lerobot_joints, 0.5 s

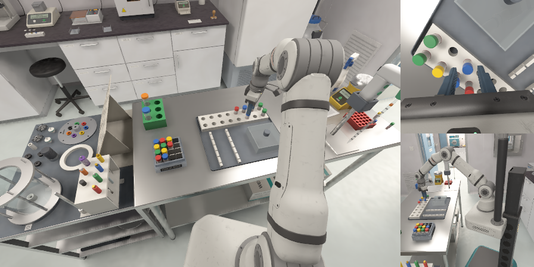R joints -7 44 82 0 53 -65, 682 74 89, 0 0 -100, -95 32 0, 37. Torso joints 554. Base. Head 13 51. Camera -2 167 700, 61 14 -78, 22 -97 0
{"j1.pos": -6.8, "j2.pos": 44.5, "j3.pos": 82.3, "j4.pos": 0.1, "j5.pos": 53.1, "j6.pos": -64.5, "grip.pos": 34, "t1.pos": 553.9, "forward.pos": 0.0, "left.pos": 0.0, "turn_left.pos": 0.0, "pan.pos": 13.0, "tilt.pos": 51.0}

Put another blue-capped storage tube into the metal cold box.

{"j1.pos": -6.8, "j2.pos": 46.8, "j3.pos": 83.0, "j4.pos": 0.1, "j5.pos": 50.1, "j6.pos": -64.5, "grip.pos": 16, "t1.pos": 553.9, "forward.pos": 0.2, "left.pos": 0.0, "turn_left.pos": 0.0, "pan.pos": 13.0, "tilt.pos": 51.0}
